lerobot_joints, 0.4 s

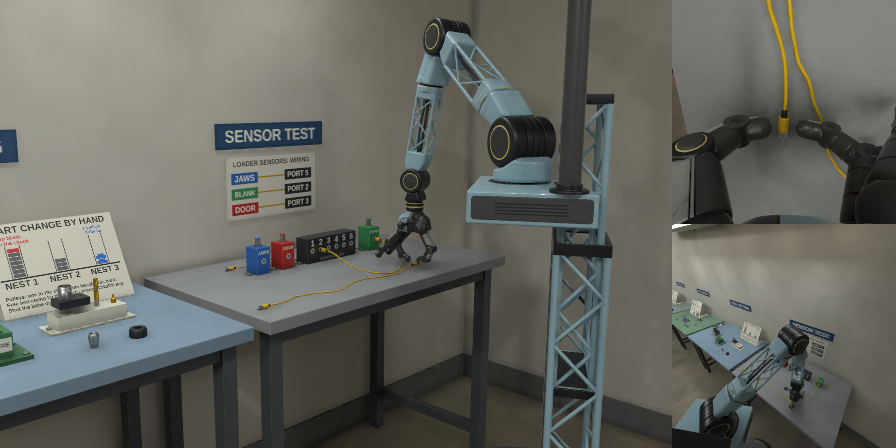R joints 53 49 7 124 -36 9 9, 407 -368 868, 0 0 -100, 92 -38 0, 25, tips 0 -26 158, 30 124 157, 0 23 160, -30 124 157. Torso joints 655. Base. Camera 3 1891 1397, 28 -94 -17, -96 -29 0
{"j1.pos": 53.0, "j2.pos": 48.5, "j3.pos": 7.1, "j4.pos": 124.2, "j5.pos": -35.6, "j6.pos": 8.9, "j7.pos": 9.5, "grip.pos": 17, "thumb_x.pos": 0.0, "thumb_y.pos": -25.5, "thumb_z.pos": 158.3, "index_x.pos": 30.3, "index_y.pos": 124.3, "index_z.pos": 157.0, "middle_x.pos": 0.0, "middle_y.pos": 23.1, "middle_z.pos": 160.1, "ring_x.pos": -30.3, "ring_y.pos": 124.4, "ring_z.pos": 157.3, "t1.pos": 655.3, "forward.pos": 0.0, "left.pos": 0.0, "turn_left.pos": 0.0}

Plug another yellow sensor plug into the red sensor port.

{"j1.pos": 52.2, "j2.pos": 49.8, "j3.pos": 6.1, "j4.pos": 123.7, "j5.pos": -35.7, "j6.pos": 7.8, "j7.pos": 9.7, "grip.pos": 17, "thumb_x.pos": 0.0, "thumb_y.pos": -25.5, "thumb_z.pos": 158.4, "index_x.pos": 30.3, "index_y.pos": 124.1, "index_z.pos": 157.2, "middle_x.pos": 0.0, "middle_y.pos": 23.0, "middle_z.pos": 160.2, "ring_x.pos": -30.3, "ring_y.pos": 124.5, "ring_z.pos": 157.5, "t1.pos": 655.3, "forward.pos": 0.2, "left.pos": 0.0, "turn_left.pos": 0.0}
